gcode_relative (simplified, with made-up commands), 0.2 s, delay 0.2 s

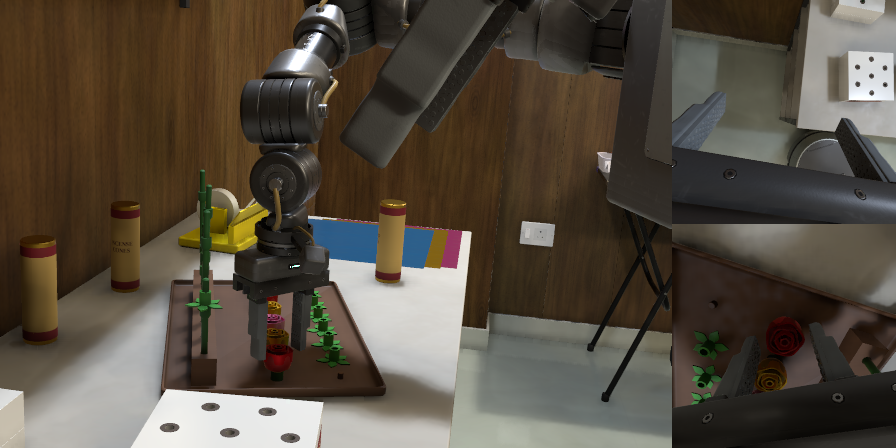R 471 -302 50, 0 0 -100, 88 47 0, 50. L 509 312 409, 45 -22 -87, -45 -89 0, 110. Base. Camera 617 683 451, -20 -95 -24, -98 19 6

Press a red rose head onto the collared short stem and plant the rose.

T1 G91 G1 X0.0 Y-0.6 Z-2.2
